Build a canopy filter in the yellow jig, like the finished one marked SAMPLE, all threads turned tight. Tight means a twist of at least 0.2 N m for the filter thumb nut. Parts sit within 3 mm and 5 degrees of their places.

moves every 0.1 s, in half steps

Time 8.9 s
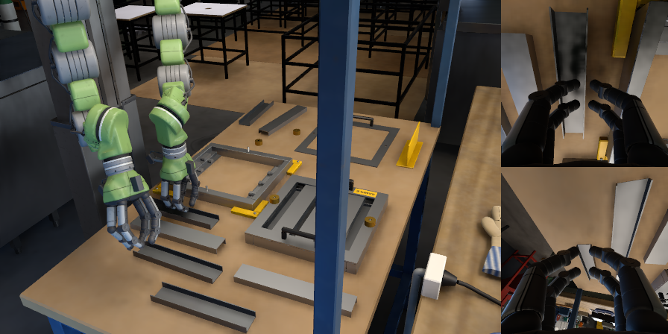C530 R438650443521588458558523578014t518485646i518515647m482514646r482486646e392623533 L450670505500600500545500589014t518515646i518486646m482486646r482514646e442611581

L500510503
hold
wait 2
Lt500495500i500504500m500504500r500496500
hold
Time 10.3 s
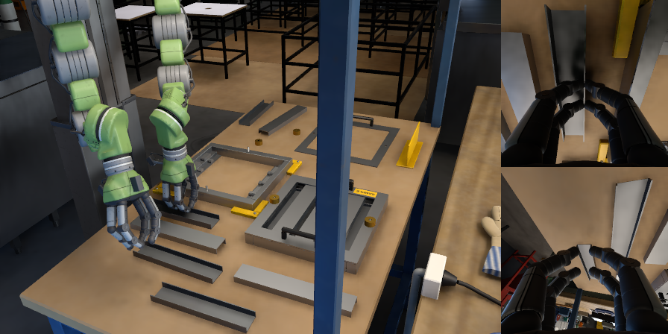C530 R438650443521588458558523578014t518485646i518515647m482514646r482486646e392623533 L450671505500600500545500589000t518506646i518493646m482494646r482506646e442612582

Lt500475483i500535474
Lt500476484i500535475m500534476r500466476
Lt500476485
L498496504
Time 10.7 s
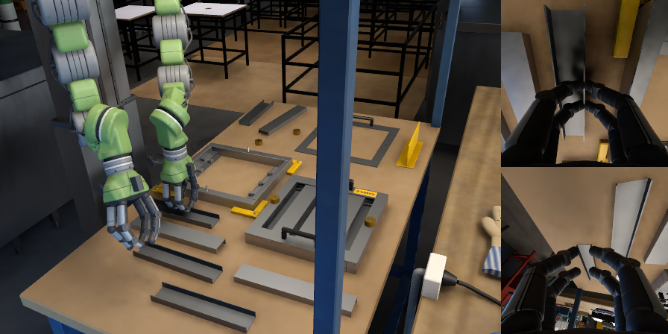C530 R438650443521588458558523578014t518485646i518515647m482514646r482486646e392623533 L450671505500600500545500589000t518505645i518494646m482494645r482506645e441612582

hold
hold
hold
L498484501
L500468503
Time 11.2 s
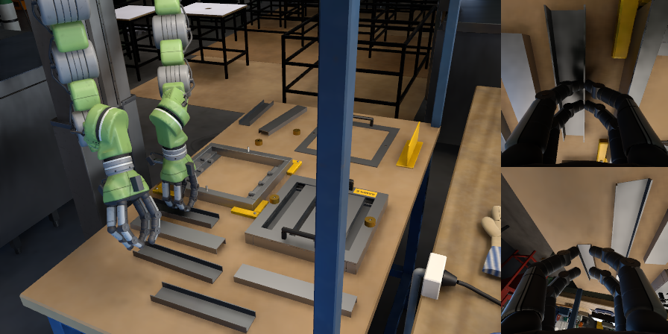C530 R438650443521588458558523578014t518485646i518515647m482514646r482486646e392623533 L450671505500600500545500589000t518505645i518494646m482494645r482506645e441612582

L504448507498502501500
L512436516
L533444540
L557460565
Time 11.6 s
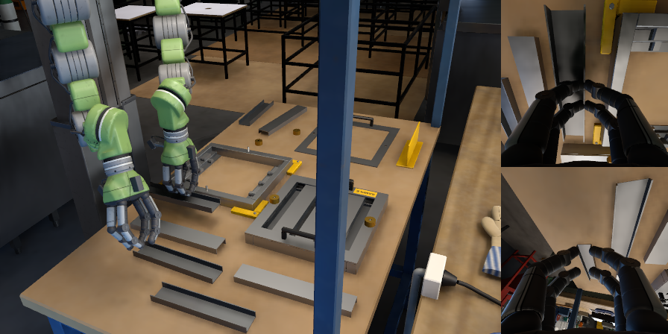C530 R438650442522588458558523578014t518485646i518515647m482514646r482486646e392623533 L452660507500600499546501589000t518505645i518494646m482494645r482506645e443611584

L569476581500502500500
L573482583
L565488576500502500500
L556496563
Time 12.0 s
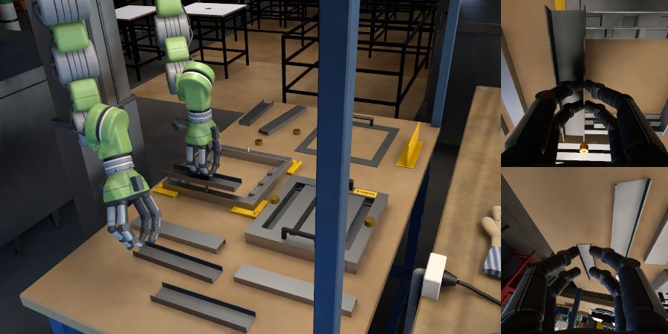C530 R438650443522588458558523578014t518485646i518515647m482514646r482486646e392623533 L466655522499600498547502588000t518505645i518494646m482494645r482506645e445613596

L534514542
L517528520500500500500
L504530507
L500520503
